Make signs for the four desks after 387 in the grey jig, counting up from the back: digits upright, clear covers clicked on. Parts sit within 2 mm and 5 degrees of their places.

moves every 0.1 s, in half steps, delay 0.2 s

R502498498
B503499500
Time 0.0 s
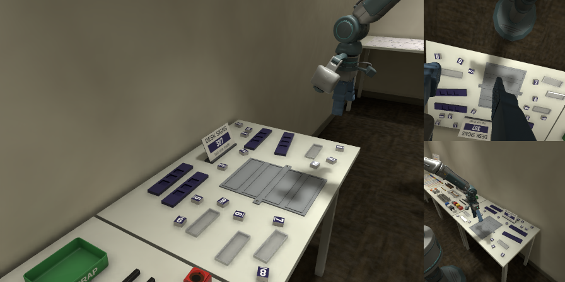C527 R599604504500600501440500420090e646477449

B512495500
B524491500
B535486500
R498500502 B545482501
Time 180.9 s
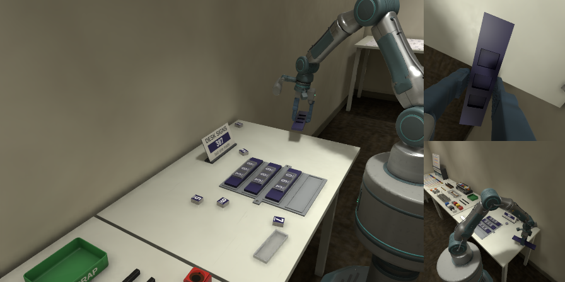C527 R594656618490599504407490535047e635530552

R496492472
R493490448500502500500
R488488425500504498500
R483484395500506498500
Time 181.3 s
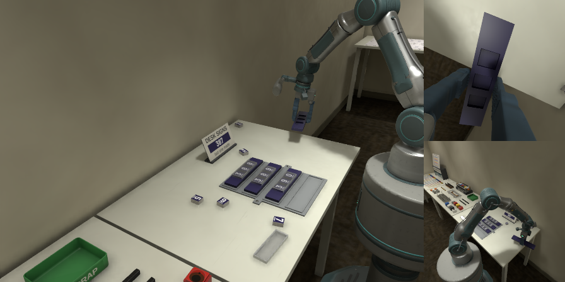C527 R594656615490599504407489535047e635528548

R480482371500506498500
R477484358500506498500
R477488356500506498500
R477492356498506498500
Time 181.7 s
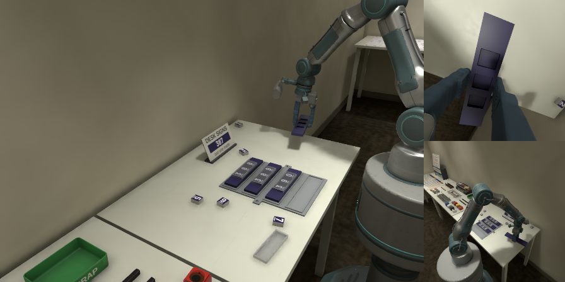C527 R590653592491600505409490539047e636520533

R477494356498506498500
R477496356498508498500
R477498356498508498500
R477502358498506498500
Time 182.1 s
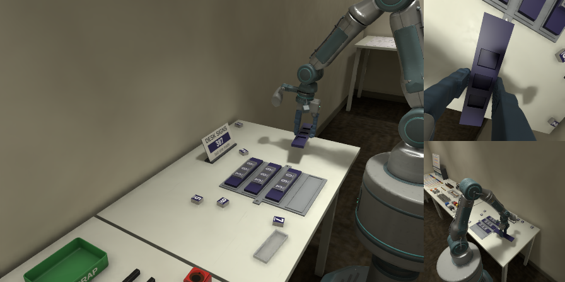C527 R585652563493600506410491544047e637515518

R477506358498506498500
R477508358496506501500
R477510356496506501500
R478518360498506498500
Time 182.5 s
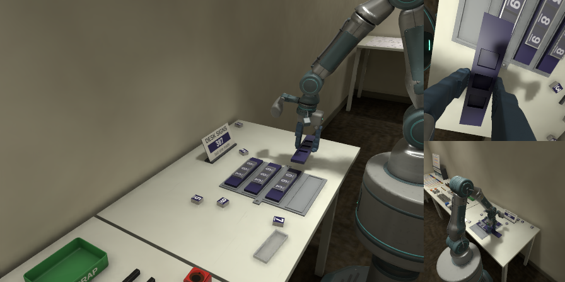C527 R580653533494600506413492548047e637513506

R478528368498506498500
R481538392496506499500
R487544419
R493542457
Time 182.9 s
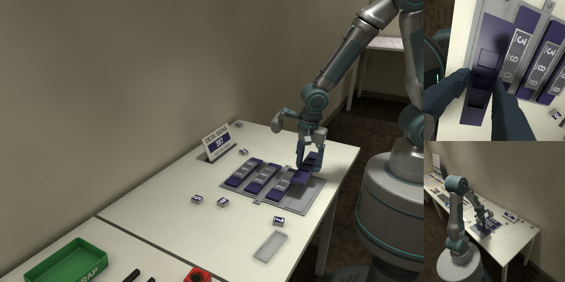C527 R575658506495600506415492552047e629515497

R498534482
R502522498
R502512500
hold
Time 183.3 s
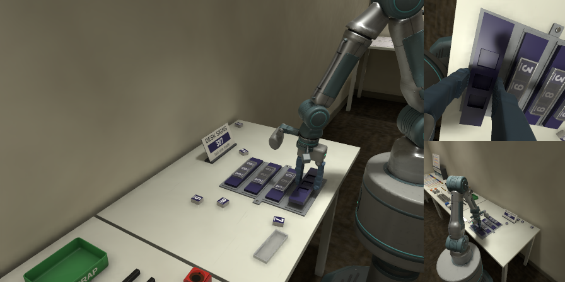C527 R574667497495600505415494553047e621519495

R500500500
hold
hold
hold
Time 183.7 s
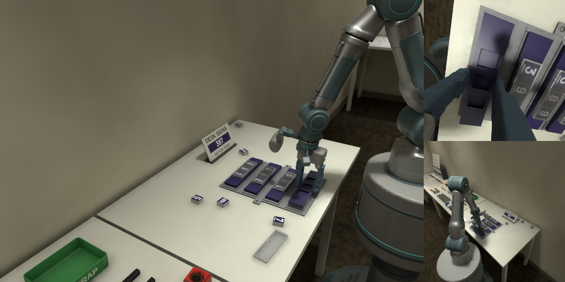C527 R573668497495600504415494553047e620519495

hold
R504496501
R505496503
hold
R502498502
hold
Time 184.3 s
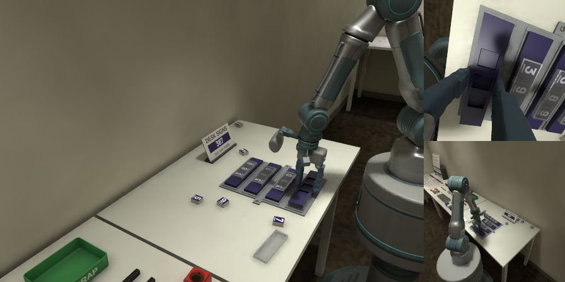C527 R574668498495600504415494553047e621519495

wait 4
R500502498
R499508496500502500500
R499508496
R500502498
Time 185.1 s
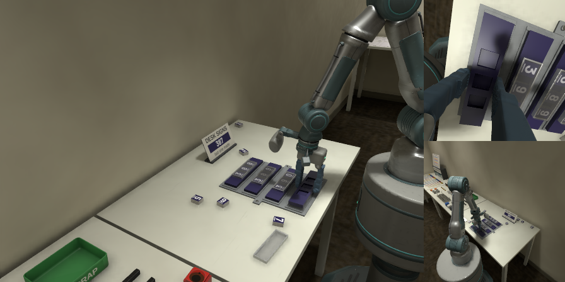C527 R573669497495600504416494553047e619520495

R500498500
R498498498
R498498498500500502500
R498500500
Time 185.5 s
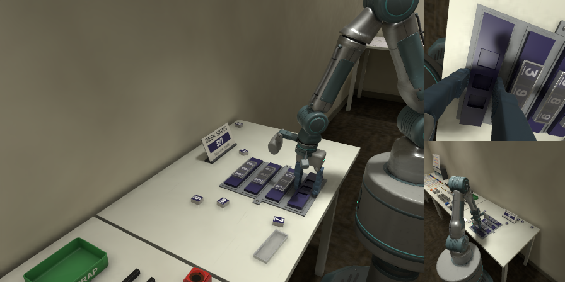C527 R573670497495600504416494554047e618520495

R500500500501502504500
R500500500499502504500
R502500500501502506500
R502500500
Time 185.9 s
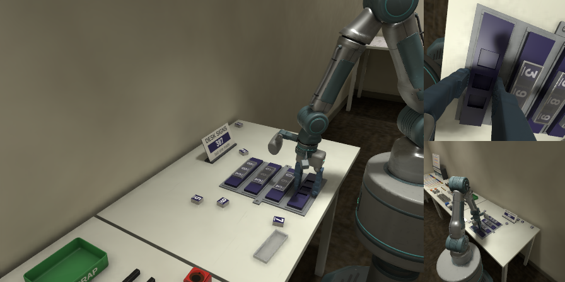C527 R573670497494600505416492553047e618520495

R502500500501500504500
R502500502500500502500
hold
hold
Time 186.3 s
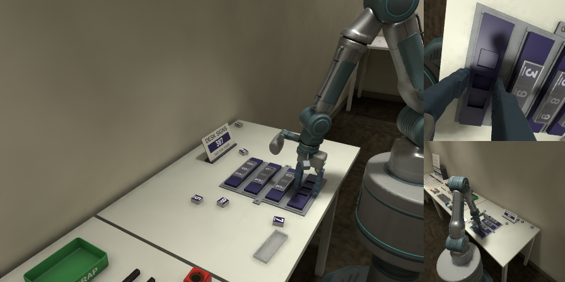C527 R573670497492600505416490553047e618520494

R502500502500500502510
R502500502500500502507
hold
hold
hold
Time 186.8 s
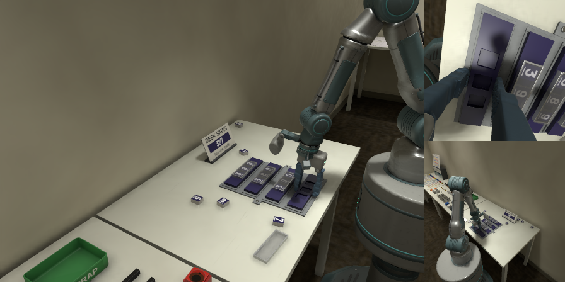C527 R573671497491599505416490553057e618520494

hold
hold
hold
R500490502
R500478500
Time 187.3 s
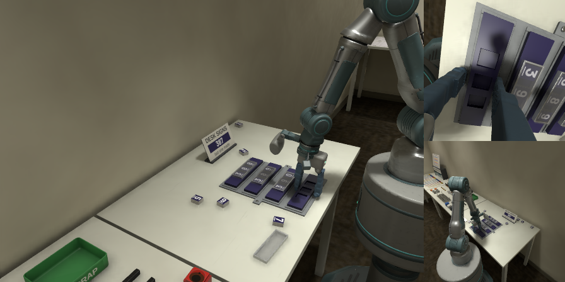C527 R573671497491599505416489553054e618520494

R496458499500498500500
R489444496500494500500
R463442488500476500500
R432448478500458502500
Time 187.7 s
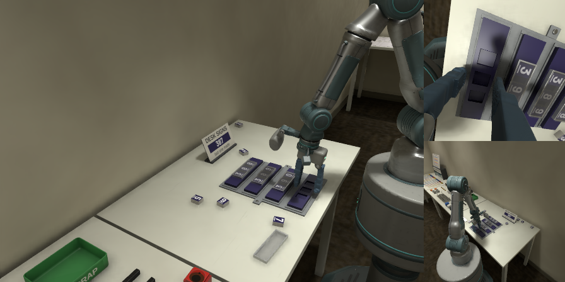C527 R571663497491599505415490552054e625517495

R403462468500442502500
R386474463500430502500
R377486459500424502500
R375492460498424502500
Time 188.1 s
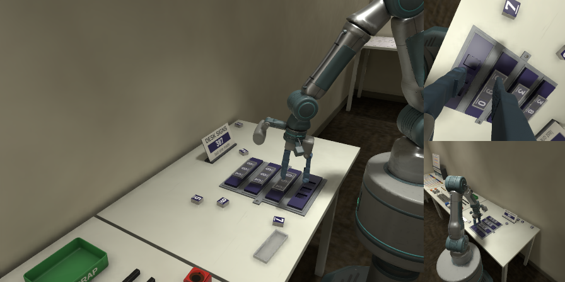C527 R553655491489599502402489516054e621519493

R375498460498424502500
R377502459497424505500
R381512460497426505500
R388522465497432505500
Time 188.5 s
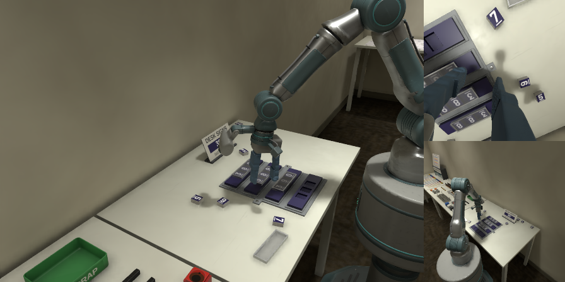C527 R527655482489599496408489462054e605528491

R408532471499444504500
R434536479498458502500
R463532488498476502500
R483526496498488502500
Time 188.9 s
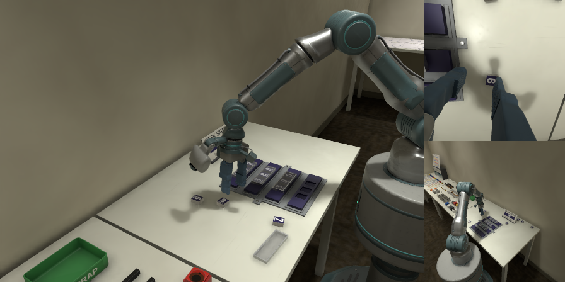C527 R507661476492599491431488428054e590542489

R496518499
R500510500
R500504500
hold
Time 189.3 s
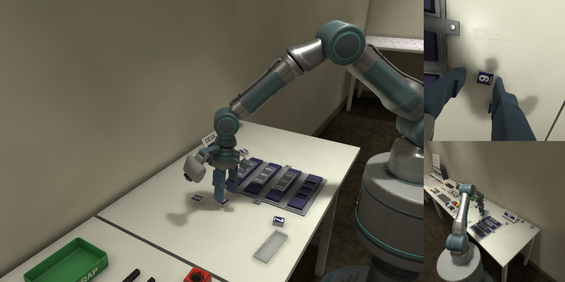C527 R504666475491599490435487425054e587546489

R502498502
hold
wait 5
R504506499498500500486
R504516499
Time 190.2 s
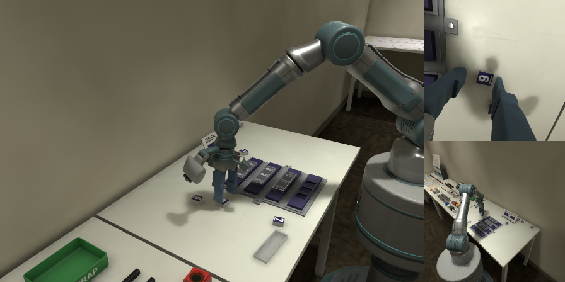C527 R504666475491599490435487425054e587546489

R504520499
R502516500
R502508500
R502502502
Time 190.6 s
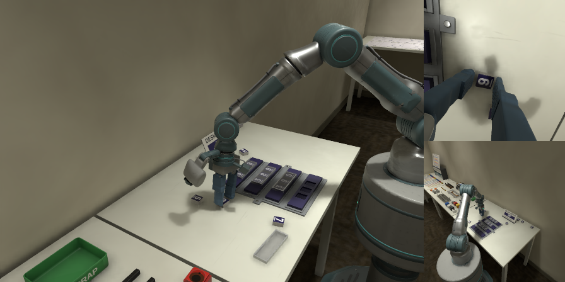C527 R504670475491599489435486425040e585548489

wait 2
R502498500
hold
R502496500500500502483
R504496501
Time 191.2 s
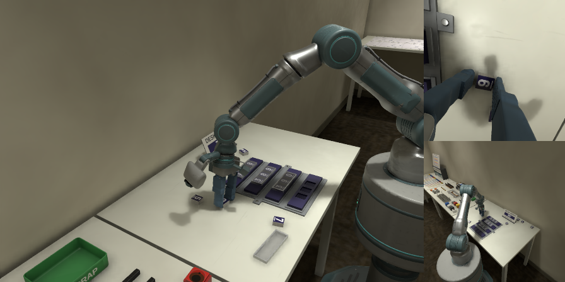C527 R504671475491599489435486425040e585548489

hold
hold
R503496503
hold
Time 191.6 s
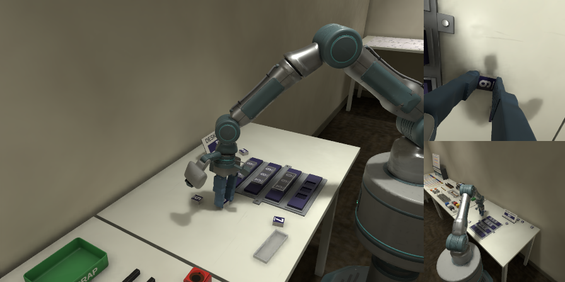C527 R505671475490599489435486425030e586548489

R502496502500500500490
hold
hold
hold
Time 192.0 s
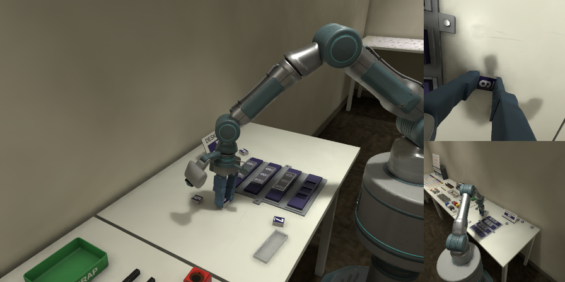C527 R505671476491599489435486425030e586548489

hold
R502488500
R504474501
R513454503500494500500
R530440506502484500500
